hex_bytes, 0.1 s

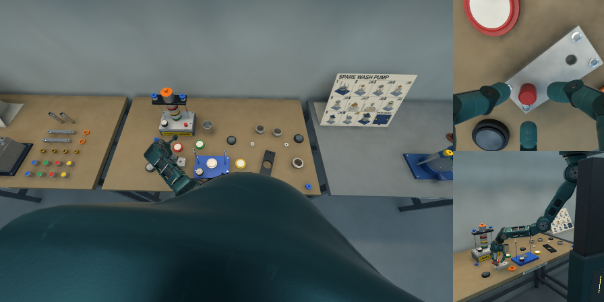R -314 831 367, -4 100 4, 32 5 -94, 43, tips 0 -29 152, 26 15 153, -26 15 152. Base. Camera 885, 0 89 45, 100 0 0

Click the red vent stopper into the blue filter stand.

80080A832800800800C2C8007CE8278558348347AB834834800800800
